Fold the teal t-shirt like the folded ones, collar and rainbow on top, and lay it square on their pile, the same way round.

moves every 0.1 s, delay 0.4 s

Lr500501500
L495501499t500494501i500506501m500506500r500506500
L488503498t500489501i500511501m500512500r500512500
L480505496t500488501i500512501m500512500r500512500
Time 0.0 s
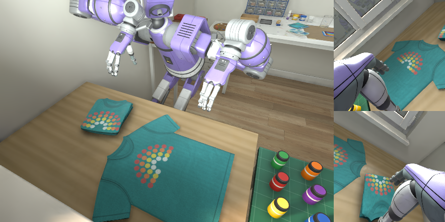C542 R454600427500600500439500420096t515488623i521606624m504606625r487607622e402553483 L536601378500600500561500580096t515512623i521394624m504394625r487393622e596601431

L475507495t500487500i500512500m500512500r500512500
L471507494t500488500i500511500m500512500r500512500
L467508493t500488500i500511500m500512500r500512500
L464509493t500488500i500511500m500512500r500512500
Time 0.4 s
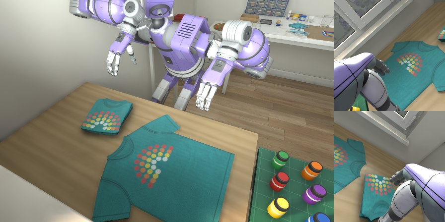C542 R454600427500600500439500420096t515488623i521606624m504606625r487607622e402553483 L533602378500600500561500580086t515504624i521403626m504402625r487402622e596600430

L462510493t500495500i500502500m500501500r500505500
L460510492t501484498i500508499m500503499r500504500
L459510491t500499500i500503500m500503500r500502500
L457511491t500494499i500506499
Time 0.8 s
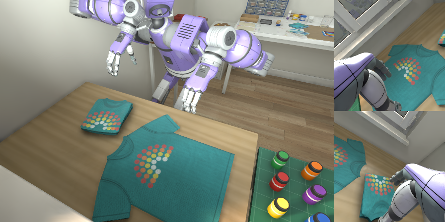C542 R454600427500600500439500420096t515488623i521606624m504606625r487607622e402553483 L520605375500600500561500580057t515489624i521417626m504417625r488417622e593594425

L458511492t501485497i500511498m500508499
L457511492t500503500i500499500m500501500
L458510491e467483480
L458510491e466487481
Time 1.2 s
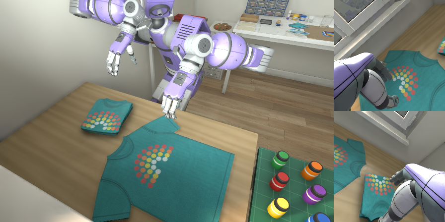C542 R454600427500600500439500420096t515488623i521606624m504606625r487607622e403553483 L502609371501600500561499580041t516479624i521424625m504422625r488423622e586584417

L460510492
L462509493
L465508493
L468508493
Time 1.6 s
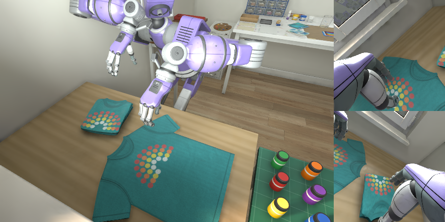C542 R454600427500600500439500420096t515488623i521606624m504606625r487607622e403553483 L484614367501600500561499580040t515480624i521425625m504424625r488423622e573575408

L471508494
L475506495
L479505496
L486503497
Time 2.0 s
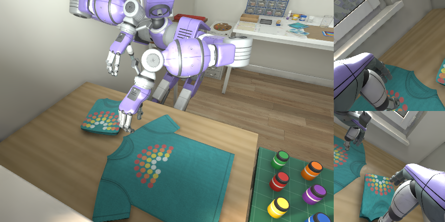C542 R454600427500600500439500420096t515488623i521606624m504606625r487607622e403553483 L467618364500600500561499580043t515483624i521424625m504424625r488423622e558570401

hold
hold
hold
hold
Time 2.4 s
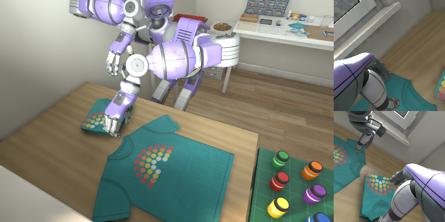C542 R454600427500600500439500420096t515488623i521606624m504606625r487607622e403553483 L457621362500600500561500580043t515483624i521424625m504424625r488423622e547568398

hold
B500503501
B501507503
B502511505
B502515507
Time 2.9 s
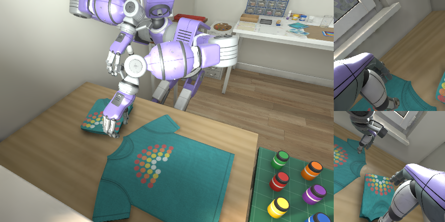C542 R454600427500600500439500420096t515488623i521606624m504606625r487607622e402553483 L457621361500600500560500580043t515483624i521424625m504424625r488423622e545568398

B503520508
B503524510
B504527512
B504530513
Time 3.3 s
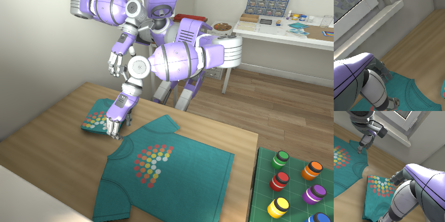C542 R457600424500600500440500420096t515488623i521606624m504606625r487607622e405553481 L461621358500600500560500580043t515483624i521424625m504424625r488423622e548568396

B505532514
B505534515
B505535515
B505538516
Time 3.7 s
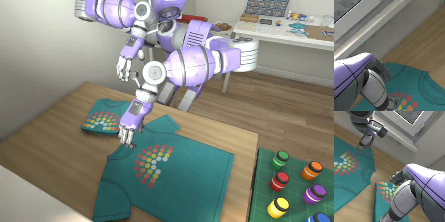C542 R468600415500600500443500418096t515488623i521606624m504606625r487607622e413553470 L474621349500600500557500582043t515483624i521424625m504424625r488423622e559568391

B505538516
B505538516
L499500501 B505537516
B504535515
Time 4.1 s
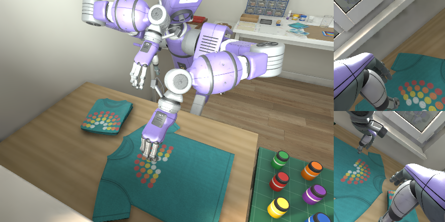C542 R486600401500600500447500415096t515488623i521606624m504606625r487607622e429553452 L495621336500600500553500585043t515483624i521424625m504424625r488423622e580568380

B504535515
B504533514
B504530513
B504526512
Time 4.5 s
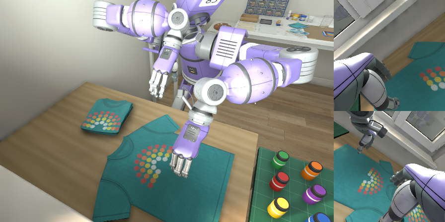C542 R503600389500600500451500413096t515488623i521606624m504606625r487607622e444553437 L515621324500600500549500587043t515483624i521424625m504424625r488423622e598568373

B504523510
B503519508
B502515506
B501511505
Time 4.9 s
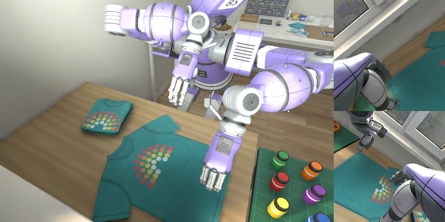C542 R518600380500600500455500411096t515488623i521606624m504606625r487607622e457553425 L533621315500600500545500589043t515483624i521424625m504424625r488423622e613568367

B501507503
hold
hold
hold
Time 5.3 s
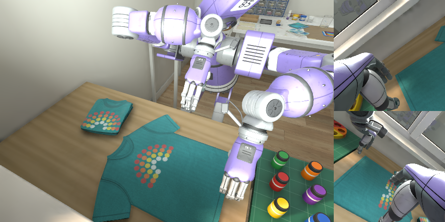C542 R526600375500600500457500410096t515488623i521606624m504606625r487607622e464553419 L542621311500600500543500590043t515483624i521424625m504424625r488423622e622568365

hold
hold
hold
hold
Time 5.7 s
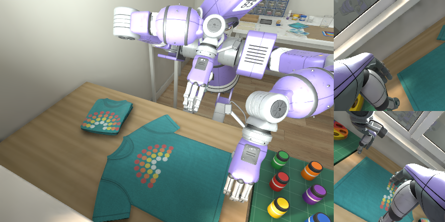C542 R527600375500600500457500410096t515488623i521606624m504606625r487607622e465553419 L542621311500600500543500590043t515483624i521424625m504424625r488423622e622568364

R493500497t500503501i500497501m500497500r500497500 L499501499
R485500494t500508501i500492501m500491500r500491500 L497503497
R480501492t500512501i500489501m500488500r500488500 L496504496
R477502490t500512500i500488500m500488500r500488500 L496505496
R475502489t500511500i500489500m500488500r500488500 L496505496
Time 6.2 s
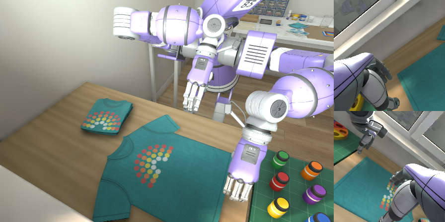C542 R527600374500600500457500410096t515488623i521606624m504606625r487607622e465553419 L543621311500600500543500590043t515483624i521424625m504424625r488423622e622568364

R473503488t500512500i500489500m500488500r500488500 L495506496
R472505488t500514500i500488500m500488500r500488500 L494507495
R470506488t500506500i500494500m500493500r500494500 L494507495
R469508487t500508500i500496500m500498500r500495500 L495507495
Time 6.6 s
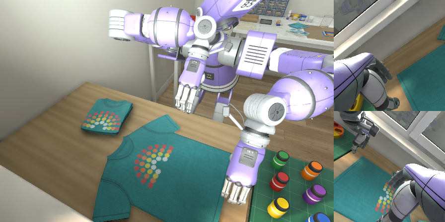C542 R519600371500600500457500410079t515500624i521594626m504594625r488594622e459556422 L541622309500600500543500590043t515483624i521424625m504424625r488423622e620569363

R468509486t500499500i500498500m500498500r500498500 L495508495
R469511486t500503500i500496500m500496500r500496500 L494509495
R468512486t500508499i500494499m500496499r500498500 L494509495
R468513487t501521496i500488498m500493499 L495509495
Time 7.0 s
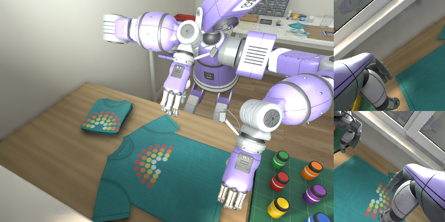C542 R507602366500600500457500410052t515514624i521580626m504580625r488581622e452561426 L539625307500600500543500590043t515483624i521424625m504424625r488423622e617570362

R468515487t500501500i500499500m500499500 L495510496
R469517487t500494501i500503501 L496510496
R471518487i500506501e491510509 L496510496
R471519487 L496511497
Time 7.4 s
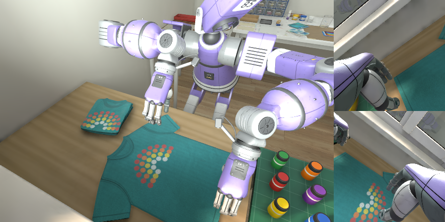C542 R493607359500600500457500410044t515517624i521576625m504577625r488577622e445566430 L537629305500600500543500590043t515483624i521424625m504424625r488423622e614571361

R472519488 L497511497
R473520489 L498510497
R475520489500499500500 L498510498
R476520490 L498511499
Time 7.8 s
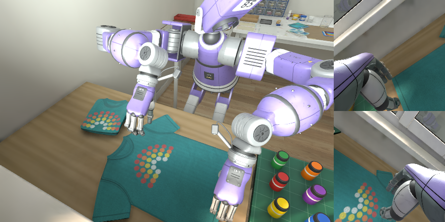C542 R478615353500600500457500410042t515519624i521575625m504576625r488577622e440573435 L534634303500600500543500590043t515483624i521424625m504424625r488423622e611573359

R478520491 L498511499
R480520491 L499510499
R482519491 L499510499
R483520492 L499510499
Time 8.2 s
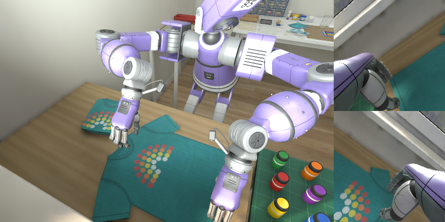C542 R468622348500600501458501409043t515518624i521576625m504576625r488577622e439577436 L533638302500600500543500590043t515483624i521424625m504424625r488423622e610574359

R485522494 L499509499
R487523494 L499509500
R489523495 L500509500
R490522496 L500508500
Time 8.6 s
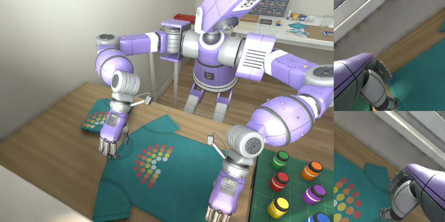C542 R459631344500600501458501409043t515518624i521576625m504576625r488577622e438582436 L533642302500600500543500590043t515483624i521424625m504424625r488423622e609576358

R491520496 L500507499
R493518496 L500506500
R495514497 L500505500e500506499
R497508499e500501500
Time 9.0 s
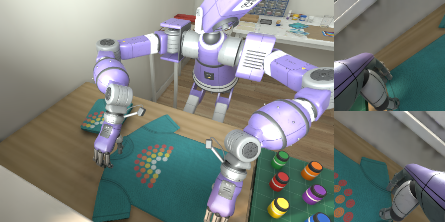C542 R453641342500600501458501409043t515518624i521576625m504576625r488577622e438587435 L532647301500600500543500590043t515483624i521424625m504424625r488423622e608578357

hold
hold
hold
R500501500
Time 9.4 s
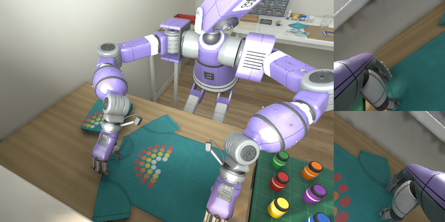C542 R450650340500600501458501409043t515518624i521576625m504576625r488577622e438591434 L532650301500600500543500590043t515483624i521424625m504424625r488423622e607580357

R500502500 L500502500
R500503500 L500503500
R500503500 L500503500
R500503500 L500503500
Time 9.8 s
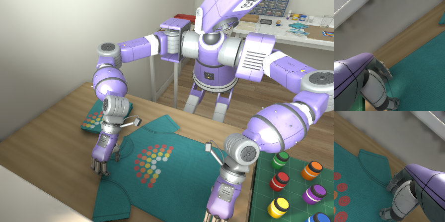C542 R449649340500600500458500409043t515518624i521576625m504576625r488577622e438591434 L532649301500600500543500590043t515483624i521424625m504424625r488423622e607580357

R500503500 L500503500
R500504500 L500503500
R500504500 L500503500
R500503500 L500504500
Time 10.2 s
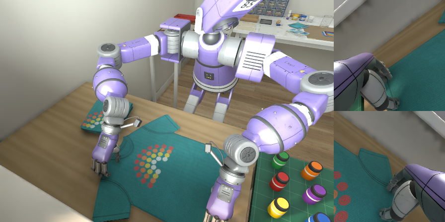C542 R449651340500600500458500409043t515518624i521576625m504576625r488577622e438591434 L532651301500600500543500590043t515483624i521424625m504424625r488423622e607580357

R500503500 L500504500
R500503500 L500503500
R500504500 L500504500
hold
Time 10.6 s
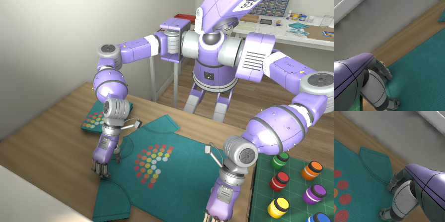C542 R449652340500600500458500409043t515518624i521576625m504576625r488577622e438592434 L532652301500600500543500590043t515483624i521424625m504424625r488423622e607581357

R500504500 L500504500
Lt500500501
hold
Lt500499501
Ri500501500m500501500 L500505500
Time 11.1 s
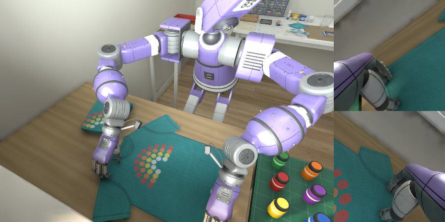C542 R449653340500600500458500409043t515517624i521576625m504576625r488577622e438593434 L532653301500600500543500590043t515483625i521424625m504424625r488423622e607581357

hold
R500504500500500500500t500504500i500498500m500498500r500497500 Lt500496500i500502501m500502501r500503500
Rt500505500i500495500m500496500r500495500 Lt500494499i500504500m500504500r500505500
R500505500m500496500r500495500 L500504500i500505500m500505500r500505500
Rt500505500i500495500m500496500r500495500 Lt500494500i500506500m500505500r500505500
Rt500505500i500495500m500496500r500495500 Li500505500m500505500r500505500
Rm500496500r500495500 Lt500496500i500505500m500505500r500505500
R499504500t501505500i500495500m500496500r500495500 L501505500t500495500i500506500m500505500r500505500
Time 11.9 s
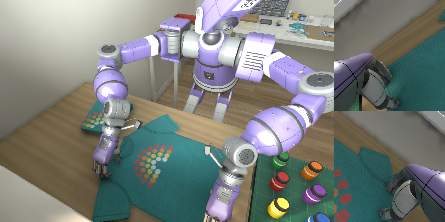C542 R449653340500600500458500409038t515519624i521572625m504573625r488573622e438593434 L532653301500600500543500590037t515479624i521427625m504427625r488427622e607581357

Rt501506500i500495500m500496500r500495500 Lt500494500i500506500m500505500r500505500
Rt500506500i500495500m500496501r500495500 Li500506500m500505500r500505500
Rt500506500i500495500m500496501r500495500 Lt500494500i500506500m500505500r500505500
Rt500507500i500495500m500495500r500495500 Lt500493499i500506499m500505500r500505500
